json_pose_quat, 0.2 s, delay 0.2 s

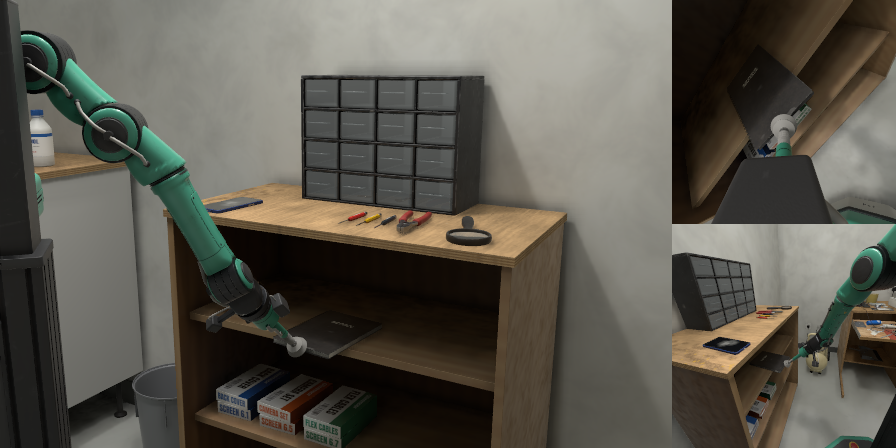R 107 -565 611, 46 -53 -71, -86 -7 -50, 40. Camera -1163 -308 1170, 94 -25 -22, -26 -97 0
{"arm": {"position": [0.107, -0.565, 0.611], "rotation": [0.013, 0.627, -0.680, 0.379], "gripper": 0.040}}

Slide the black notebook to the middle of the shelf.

{"arm": {"position": [0.121, -0.579, 0.612], "rotation": [0.013, 0.624, -0.677, 0.388]}}
